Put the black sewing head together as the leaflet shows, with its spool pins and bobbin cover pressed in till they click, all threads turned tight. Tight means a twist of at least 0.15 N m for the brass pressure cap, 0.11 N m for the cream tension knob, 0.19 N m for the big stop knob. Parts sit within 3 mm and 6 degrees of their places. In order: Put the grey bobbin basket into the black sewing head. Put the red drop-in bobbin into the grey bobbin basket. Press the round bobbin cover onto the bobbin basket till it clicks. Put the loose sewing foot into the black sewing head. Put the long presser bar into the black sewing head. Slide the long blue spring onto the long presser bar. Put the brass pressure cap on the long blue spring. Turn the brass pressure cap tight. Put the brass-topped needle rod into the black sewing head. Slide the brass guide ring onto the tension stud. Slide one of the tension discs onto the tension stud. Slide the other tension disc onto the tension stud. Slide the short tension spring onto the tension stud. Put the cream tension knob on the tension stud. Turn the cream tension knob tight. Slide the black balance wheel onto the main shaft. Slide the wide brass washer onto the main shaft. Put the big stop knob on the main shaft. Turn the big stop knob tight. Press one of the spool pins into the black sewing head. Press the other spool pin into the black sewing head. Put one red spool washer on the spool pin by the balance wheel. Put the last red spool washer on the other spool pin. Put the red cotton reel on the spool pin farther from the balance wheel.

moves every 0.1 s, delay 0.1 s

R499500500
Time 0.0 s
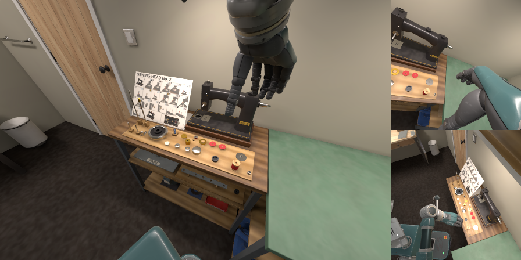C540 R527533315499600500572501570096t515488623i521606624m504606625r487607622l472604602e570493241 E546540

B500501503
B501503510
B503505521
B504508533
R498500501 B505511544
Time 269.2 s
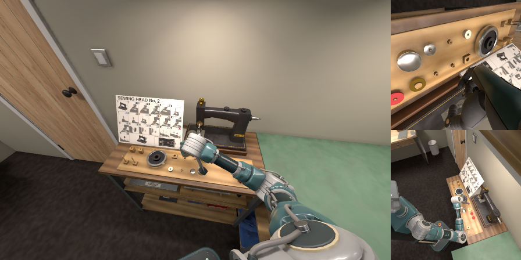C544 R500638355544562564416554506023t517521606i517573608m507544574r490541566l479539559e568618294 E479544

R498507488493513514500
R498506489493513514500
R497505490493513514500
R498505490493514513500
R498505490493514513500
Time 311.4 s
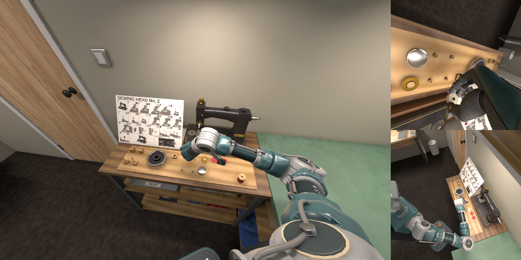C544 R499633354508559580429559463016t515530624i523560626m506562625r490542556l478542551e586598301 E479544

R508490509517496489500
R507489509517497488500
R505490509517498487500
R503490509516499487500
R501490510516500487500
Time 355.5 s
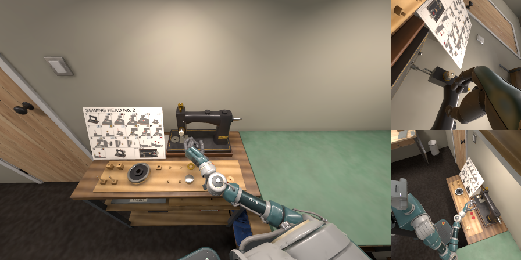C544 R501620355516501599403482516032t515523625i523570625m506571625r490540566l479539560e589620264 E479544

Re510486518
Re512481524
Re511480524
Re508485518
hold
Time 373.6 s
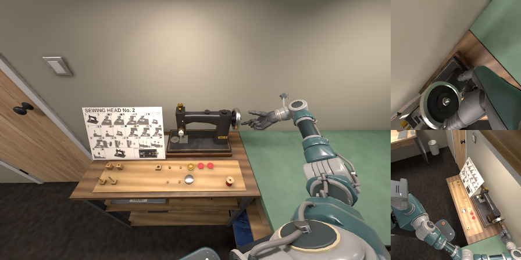C544 R568610385400499503500596530071t515488623i515604624m506544575r490540566l478540559e597590294 E479544

R499499494500499499500t500504501i500496501
R498501483502497497500t500509501i500490501
R497504470505493495500t500513501i500488501
R493508457508490493500t500512499i500491498e523500466
R487510452509487492500t500511494i500491490
R480511453510486490500t500511486i501489483
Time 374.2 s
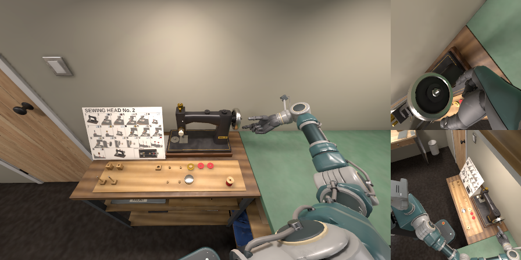C544 R567613372401507492504593537048t515503624i515589625m506544574r490540566l478540559e605590281 E479544

R475511459510485490500t501511489i500493493
R470512466510485490500t500509497i501493499m500500498r500500499l501500499
R464512473510485490500t500501495i500499495m500499500r500500501l501500500
R459511479510485490500t499503496i500497498m500499500r500500499
R455511485510486490500t499496497i499504499m500500501r500500501
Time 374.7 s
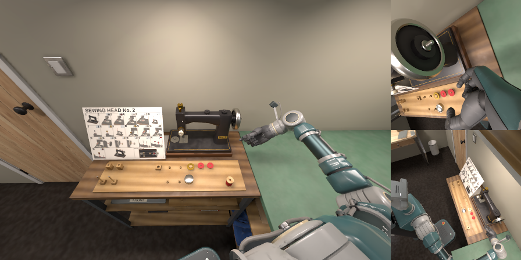C544 R552620354409527470507584554029t516516611i516577611m506543574r490540566l479539559e608592273 E479544

R451511491510486490500t500500501i500500499
R450511494510486490500t500507500i501492496m500501498r500500498l500500499
R452510496511486490500t500500498i500500498m500501500r499500500l500500501
R457510496511486491500t500504498i500497500m500500499r500500499l500500499
R461509496512487491500t501496498i500505499m500500501r500500501l500500501
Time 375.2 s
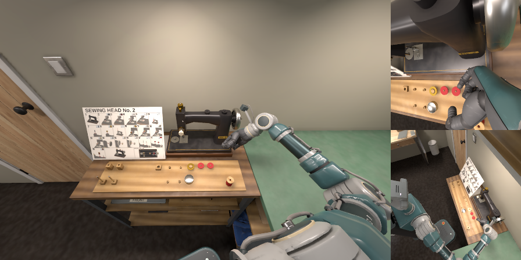C544 R529626350425549456505571570026t515518609i516575609m506544573r490540565l479539559e603594282 E479544

R465509496512487491500
R468509495513487491500
R471510495513487491500
R474509494513488491500
R476509494513488491500
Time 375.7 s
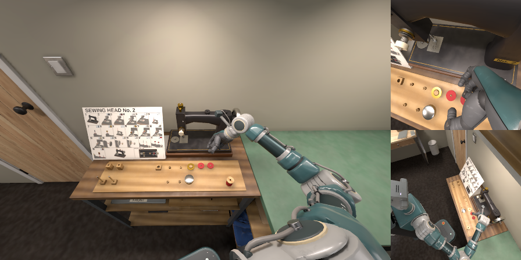C544 R513632349446569453496554584031t516515607i516579608m506544574r490540566l479539560e595600289 E479544

R479509494513488491500
R480509494514487492500
R482509494514487492500
R483509494514488492500
R484509494514488492500
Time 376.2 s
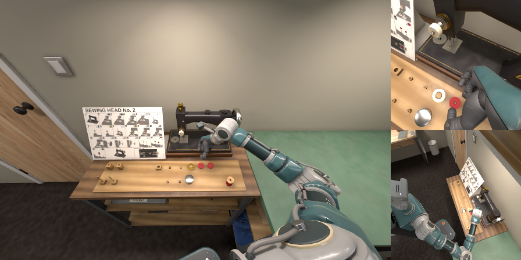C544 R504638346467586461483535592031t516515607i516579608m506544574r490540566l479539560e589603293 E479544

R485509493514488492500
R487509493514488492500
R488510493514488492500
R488511493513488492500
R489513493513488492500
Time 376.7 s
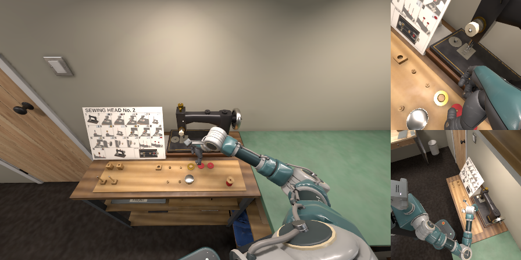C544 R498643344487597479466515593031t516515607i516579608m506544574r490540566l479539560e585606294 E479544

R489516493513488493500
R490520493512489493500
R493523495509492495500
R496521496506495497500
R498513497
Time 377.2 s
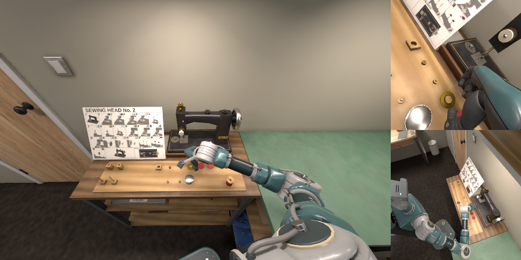C544 R495653343500600497451503587031t516515607i516579608m506544574r490540566l479539560e583610292 E479544

hold
hold
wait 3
R500499500
hold
hold
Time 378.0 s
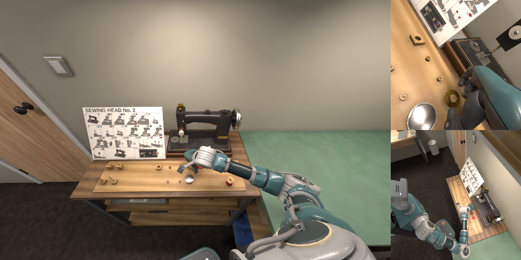C544 R494655343501600498450502586031t516515607i516579608m506544574r490540566l479539560e583610291 E479544

hold
R500505500i500499500
R500510500501501499500t500503500i500497499m500500499r500500499l500500499
R500512500t500501499i500498500m500500501r500500501l500499500
R499508499t500502500i500498500m500499500r500500499
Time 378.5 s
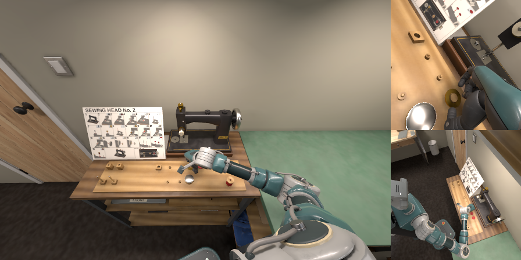C544 R494658343502600499450502587028t516517607i516576607m506544574r490540566l478539559e583611290 E479544

R500505499t500500499i500498500m500500501r500500501
R500503499t500505499i500495500
R500502499
Ri501495500
Rt500498500i500499500
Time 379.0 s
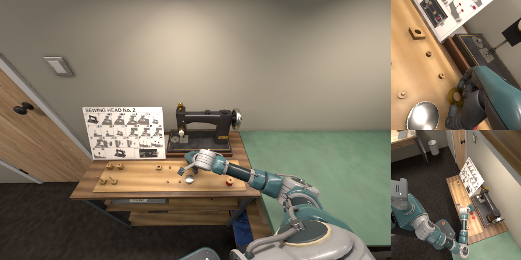C544 R495660343502600499450502587023t516520606i517572608m506544575r490540567l478539560e583612290 E479544

Rt500501500i500498499m500500499r500500498l501501499
R499500499t500502500i500497499m500500497r500500497l501501497
Rt500503500r500500497
Rt501504499i501496499m500500497r500500497l501500497
Rm500500497r500500497
Ri501495499m500500497r500500497l500500498
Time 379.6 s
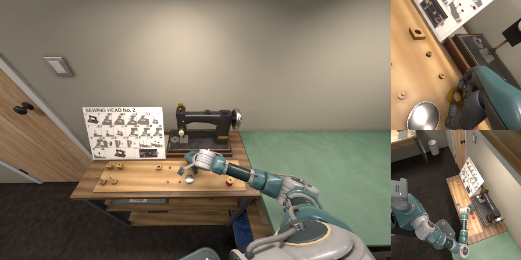C544 R494660343502600499450502587021t517521606i517571607m506544570r490540562l479539556e582612290 E479544

Rt500503499m500500497r500500497l500500498
hold
Rm500500497r500501498l500501498
hold
hold
R500497499m500501499r500501499l500501499
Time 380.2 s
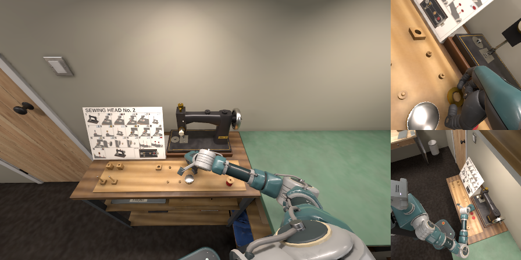C544 R494660343502600499450502587021t517521606i517571607m506544566r490541559l479540553e582612290 E479544

R500495499
R499493499
R499492499i500496499r499501499
R499491499t499501499i500497499m500499501r499501501l500500501
R499489499m500499502r500500502l501499502
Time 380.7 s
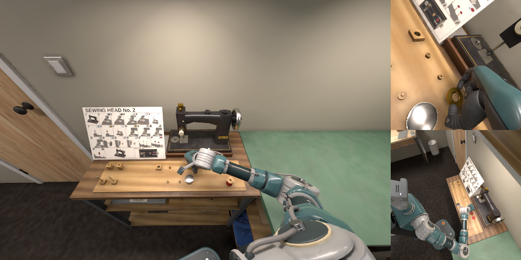C544 R495658343502600499450502587021t517522606i517571608m506545565r490542557l478541552e583611291 E479544

R499486499
R500484499m500500502
R500488499
hold
hold
